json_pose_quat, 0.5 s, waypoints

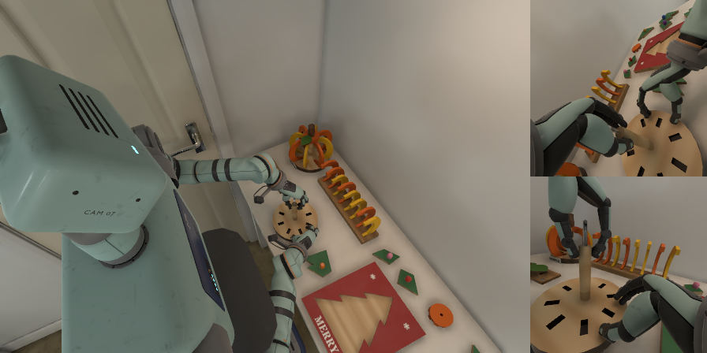R 336 138 34, 7 62 -78, 99 2 10, 42, tips 13 12 104, 18 66 105, 4 67 105. L 345 201 114, -1 0 -100, -86 51 0, 17, tips 13 -25 105, 20 -54 106, 6 -54 105. Base. Camera 132 -233 936, 17 57 -80, 91 -41 -10
{"right": {"position": [0.336, 0.138, 0.034], "rotation": [0.198, -0.650, -0.685, -0.263], "gripper": 0.042, "thumb": [0.013, 0.012, 0.104], "index": [0.018, 0.066, 0.105], "middle": [0.004, 0.067, 0.105]}, "left": {"position": [0.345, 0.201, 0.114], "rotation": [0.003, 0.493, -0.870, 0.000], "gripper": 0.017, "thumb": [0.013, -0.025, 0.105], "index": [0.020, -0.054, 0.106], "middle": [0.006, -0.054, 0.105]}, "base": [0.000, 0.000, 0.000]}

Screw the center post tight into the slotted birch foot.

{"right": {"position": [0.336, 0.136, 0.029], "rotation": [0.194, -0.650, -0.687, -0.261], "gripper": 0.046, "thumb": [0.005, 0.009, 0.104]}, "left": {"position": [0.345, 0.201, 0.115], "rotation": [0.000, 0.614, -0.789, -0.001], "gripper": 0.000, "thumb": [0.014, -0.038, 0.101], "index": [0.019, -0.047, 0.103], "middle": [0.005, -0.048, 0.103]}}
